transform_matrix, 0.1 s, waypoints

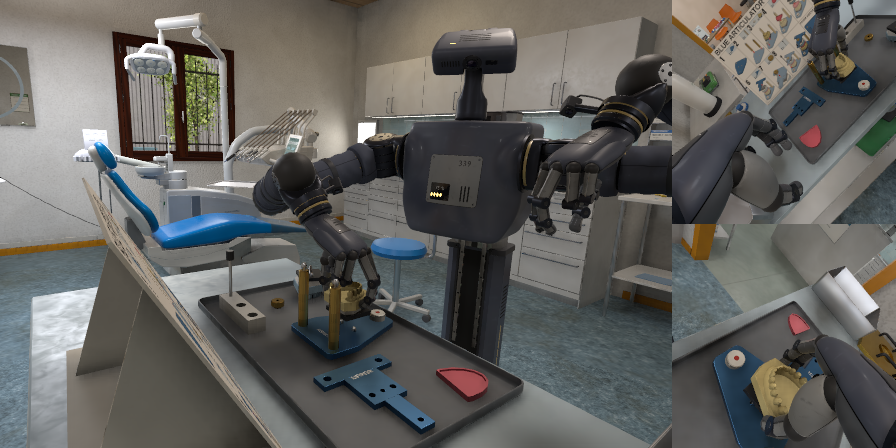R 508 -3 78, 0 1 -100, -8 100 1, 62, tips 15 8 124, 23 85 125, 6 85 125, -10 43 56, -22 42 51. L 391 280 227, 0 0 -100, -86 50 0, 40, tips 15 -19 125, 24 -74 125, 6 -75 125, -9 -40 66, -22 -39 59. Camera 1031 389 330, -76 -61 -20, -63 77 3
right matrix: -0.997 -0.079 -0.001 0.508 -0.079 0.997 0.006 -0.003 0.001 0.006 -1.000 0.078; gripper: 0.062; thumb: 0.015 0.008 0.124; index: 0.023 0.085 0.125; middle: 0.006 0.085 0.125; ring: -0.010 0.043 0.056; little: -0.022 0.042 0.051
left matrix: -0.504 -0.864 0.004 0.391 -0.864 0.504 0.001 0.280 -0.003 -0.003 -1.000 0.227; gripper: 0.040; thumb: 0.015 -0.019 0.125; index: 0.024 -0.074 0.125; middle: 0.006 -0.075 0.125; ring: -0.009 -0.040 0.066; little: -0.022 -0.039 0.059

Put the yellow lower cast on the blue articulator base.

right matrix: -0.997 -0.081 -0.001 0.507 -0.081 0.997 0.008 -0.004 0.000 0.008 -1.000 0.072; gripper: 0.048; thumb: 0.016 0.030 0.122; index: 0.023 0.074 0.124; middle: 0.006 0.073 0.123; ring: -0.011 0.044 0.055; little: -0.021 0.042 0.051
left matrix: -0.507 -0.862 0.004 0.391 -0.862 0.507 0.000 0.279 -0.002 -0.004 -1.000 0.227; middle: 0.006 -0.074 0.126
